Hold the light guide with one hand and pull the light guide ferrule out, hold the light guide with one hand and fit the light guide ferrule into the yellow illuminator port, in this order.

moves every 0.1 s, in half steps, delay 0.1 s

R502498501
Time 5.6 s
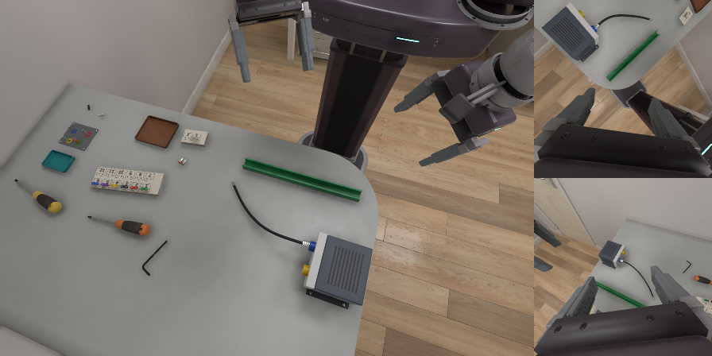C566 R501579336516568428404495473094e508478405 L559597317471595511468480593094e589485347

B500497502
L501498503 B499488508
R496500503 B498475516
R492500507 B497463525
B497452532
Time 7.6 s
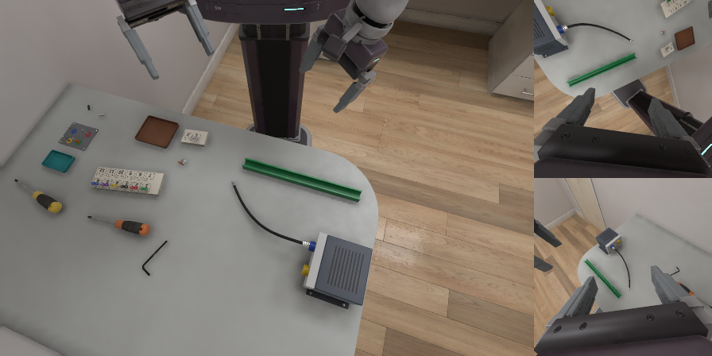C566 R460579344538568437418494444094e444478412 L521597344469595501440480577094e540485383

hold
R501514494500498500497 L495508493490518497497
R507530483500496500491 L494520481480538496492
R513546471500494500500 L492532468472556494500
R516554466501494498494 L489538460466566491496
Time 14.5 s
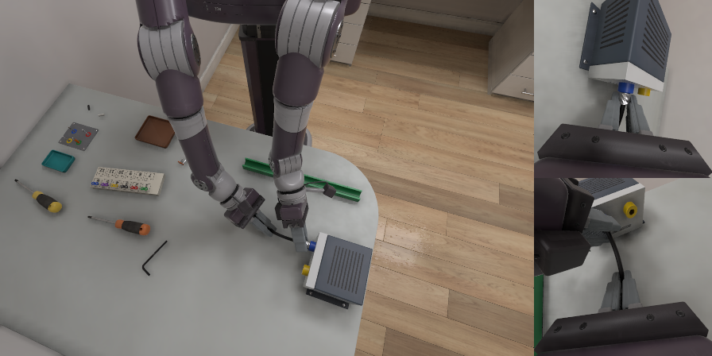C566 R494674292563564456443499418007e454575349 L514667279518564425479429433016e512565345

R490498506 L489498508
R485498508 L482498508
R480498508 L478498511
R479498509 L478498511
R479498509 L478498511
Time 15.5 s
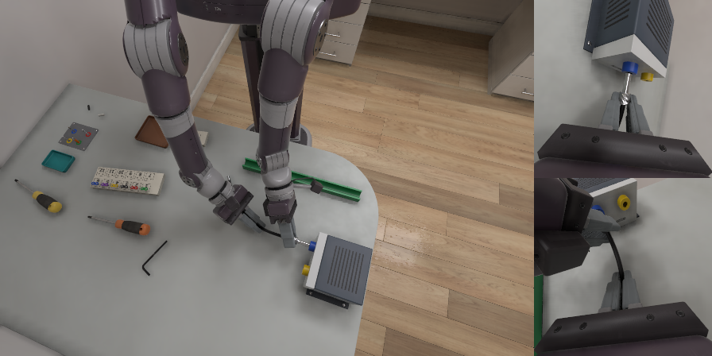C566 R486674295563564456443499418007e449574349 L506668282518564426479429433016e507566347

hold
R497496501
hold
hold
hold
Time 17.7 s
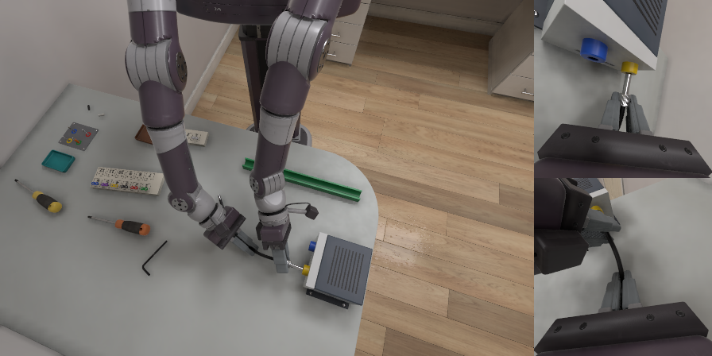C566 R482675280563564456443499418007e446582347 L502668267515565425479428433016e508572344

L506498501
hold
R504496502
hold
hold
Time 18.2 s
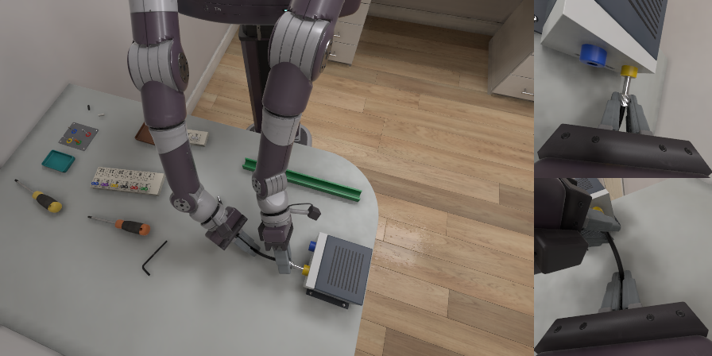C566 R483675280563564456443499418007e447582348 L503668266515565425479428433016e509572344

R506498501 L504498502
R512498499 L509498500
R517496498 L514498499
R521496495 L520498497
R523496494 L522498496
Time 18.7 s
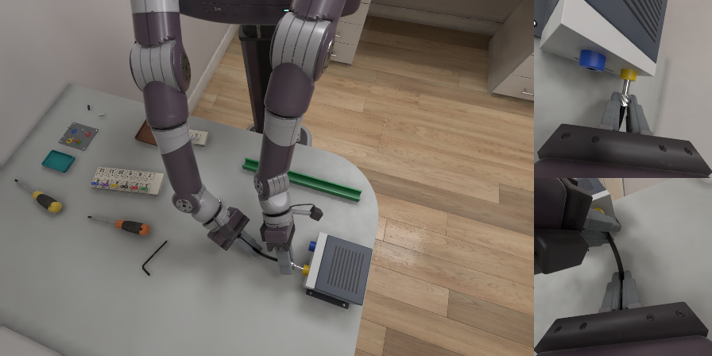C566 R485675279562564456443499418007e448583348 L504668266515565425479428433017e510572344

R525496495 L528498494
R527496496 L525498495
R524496497 L525498495
R518494496
hold
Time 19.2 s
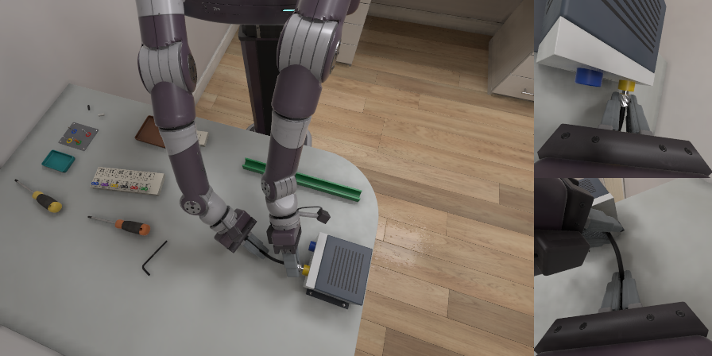C566 R489675278562565456443499418007e451584348 L509668264515565425479428434017e513572343

hold
hold
R501496503 L503496504
R498496504 L500496504
hold
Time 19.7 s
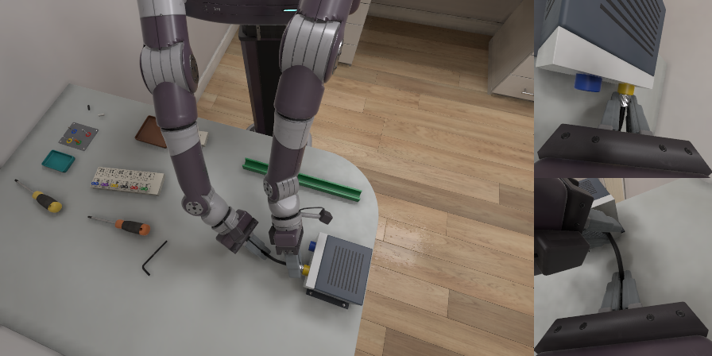C566 R489675277562565456443499418007e451585348 L509668264515565425479428433016e514572343

hold
R501494503498500499519 L500496504500498500519
hold
R501498503500500500500
hold
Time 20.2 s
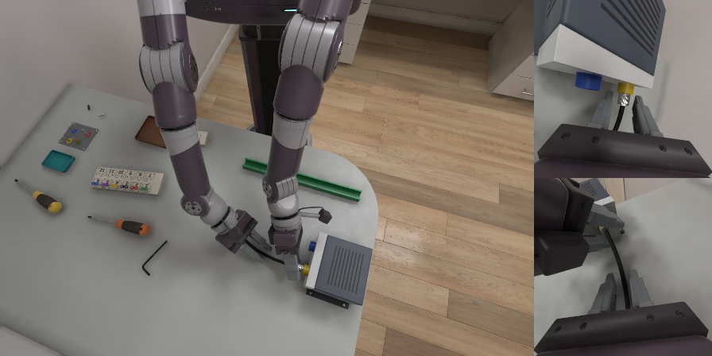C566 R489674277563564455443498418026e451584348 L509668264515565426480428433035e513571343

R497496505500500500510 L500498504500500500509
R490486510 L499488515
R479474518500500500519 L497474528500500500516
R468460526 L493458539
R461448531500500500523 L492448550500500500520
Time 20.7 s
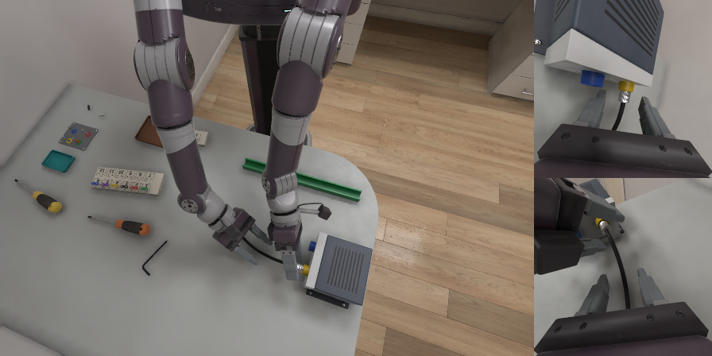C566 R487672279563564455443498418056e449580347 L508666267515565426480428433060e512568343

R457438534 L491436554
R457432534502498501515 L491430554500500500513
R460426533 L492426550
R462426529 L493426546
R471434525 L494434540
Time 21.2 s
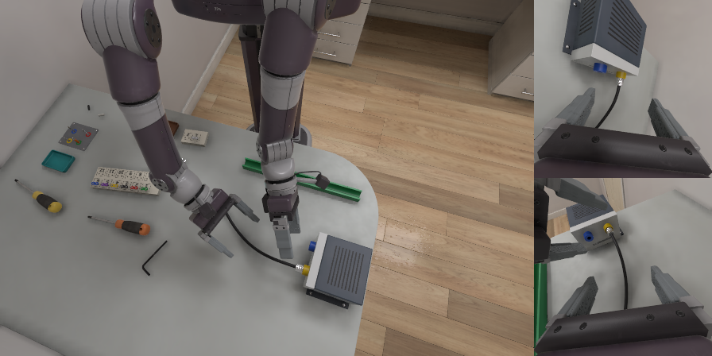C566 R476657287562564455443498418094e442559345 L506650280515565425479428433094e508547346

R478448520 L496448529
R490468510 L499468515
R497488505
L502498501
hold
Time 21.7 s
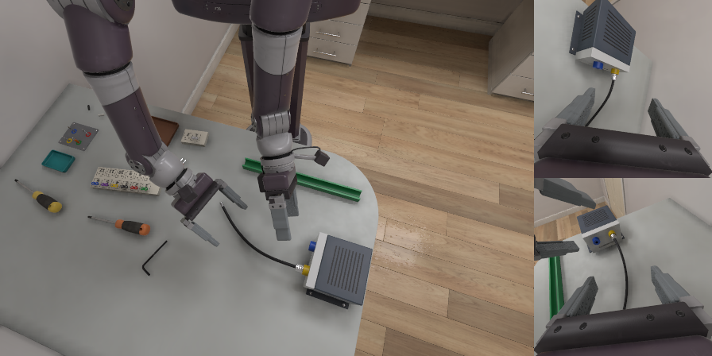C566 R471646290562564456443499418094e438547347 L505639286515565426479428433094e506536350

hold
hold
hold
hold
hold
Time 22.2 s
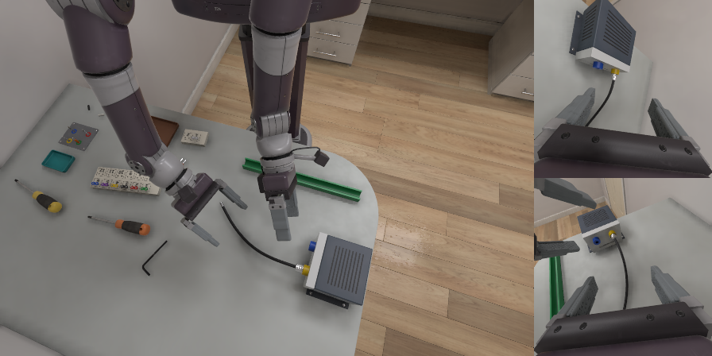C566 R471646290563564456443499418094e438547347 L504639286515565426479428433094e506536350

hold
hold
hold
hold
hold
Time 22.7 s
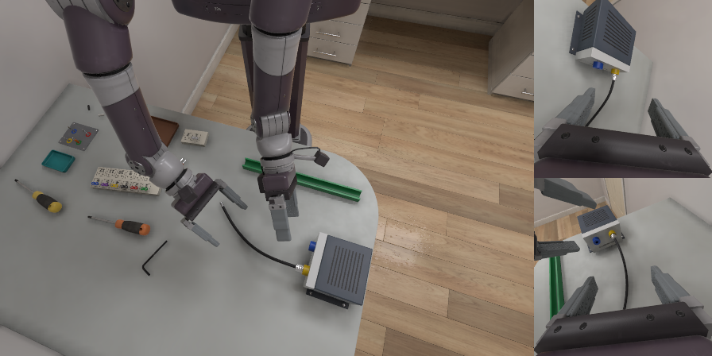C566 R471646290563564456444499417094e438547347 L504639286515565426480428433094e506536350

hold
hold
hold
hold
hold
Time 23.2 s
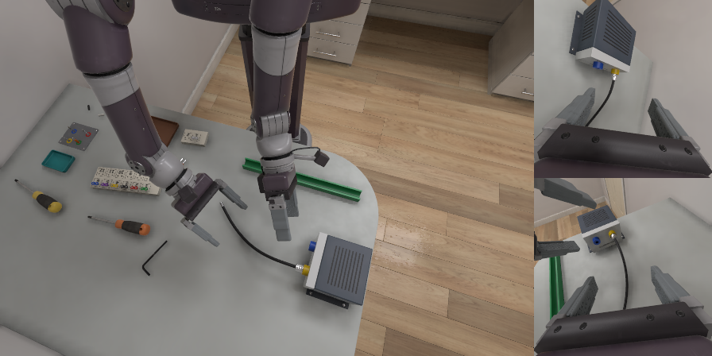C566 R471646290563564456444499417094e438547347 L504639286515565426480428433094e506536350

done
